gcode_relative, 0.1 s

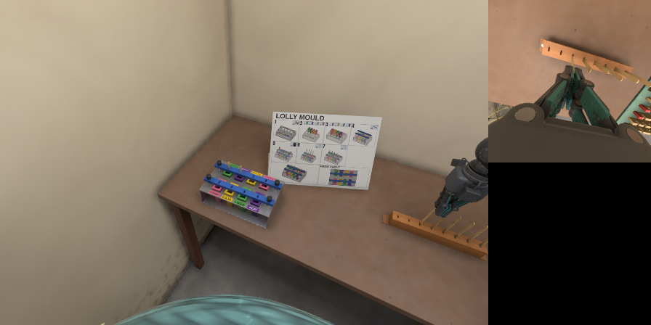R 733 -385 173, 1 0 -100, -10 -99 0, 1. Base. Camera 126 29 779, 66 26 -71, 37 -93 0

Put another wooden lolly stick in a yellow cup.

G91 G1 X-1.0 Y15.9 Z10.5 A0.0 B0.0 C0.0 S0.0
